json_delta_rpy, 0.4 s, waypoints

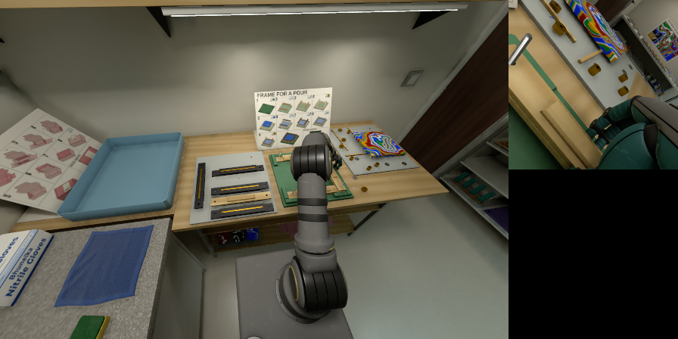R 509 -304 34, -5 -4 -100, 6 -100 3, 31, tips 15 17 104, 18 62 105, 2 60 107. Base. Head -9 49. Camera 17 147 654, 65 -10 -75, -15 -99 0

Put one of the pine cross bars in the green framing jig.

{"arm": {"position": {"x": 0.1, "y": -0.1, "z": -8.2}, "rotation": {"roll": 0.0, "pitch": -0.1, "yaw": 0.0}, "grip": 0.34, "thumb": {"thumb_x": -1.0, "thumb_y": 0.1, "thumb_z": 0.0}, "index": {"index_x": -1.0, "index_y": 0.0, "index_z": 0.0}, "middle": {"middle_x": 0.0, "middle_y": -3.5, "middle_z": -1.0}}, "base": {"forward": -0.2, "left": -0.1, "turn_left": 0.0}, "head": {"pan": 0.0, "tilt": -0.1}}
